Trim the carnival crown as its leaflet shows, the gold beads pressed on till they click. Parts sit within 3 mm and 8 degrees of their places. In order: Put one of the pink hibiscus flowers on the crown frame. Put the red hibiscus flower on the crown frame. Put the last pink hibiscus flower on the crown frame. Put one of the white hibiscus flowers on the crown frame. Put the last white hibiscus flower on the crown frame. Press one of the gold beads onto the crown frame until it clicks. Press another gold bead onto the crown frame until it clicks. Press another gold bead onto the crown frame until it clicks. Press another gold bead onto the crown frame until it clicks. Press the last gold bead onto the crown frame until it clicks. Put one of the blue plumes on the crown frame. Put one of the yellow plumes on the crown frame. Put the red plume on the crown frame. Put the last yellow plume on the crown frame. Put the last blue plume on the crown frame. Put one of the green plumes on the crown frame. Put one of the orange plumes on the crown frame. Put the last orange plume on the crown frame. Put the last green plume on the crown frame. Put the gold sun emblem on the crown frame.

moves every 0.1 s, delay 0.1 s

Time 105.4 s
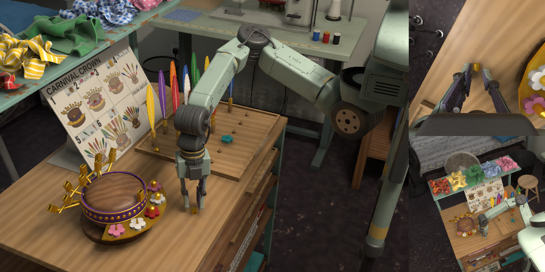C533 R495709487501600494402500480024e535630569

hold
hold
hold
R499500500500500500476
hold
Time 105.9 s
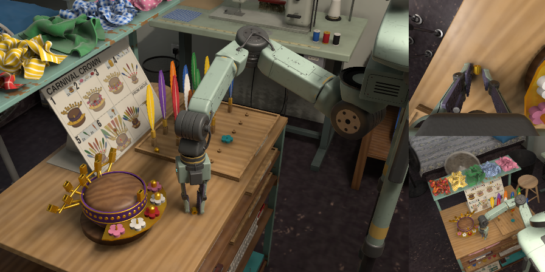C533 R495710487501600495402500480024e535631569

R500500500
hold
hold
hold
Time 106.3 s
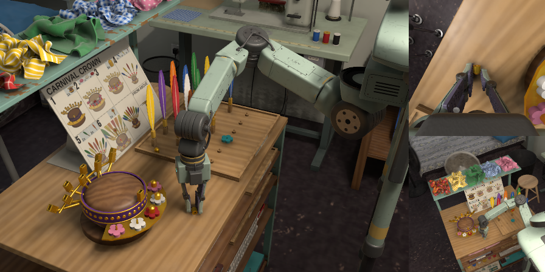C533 R495710487501600495402500480015e535631569

hold
hold
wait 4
R500495500
R500485500
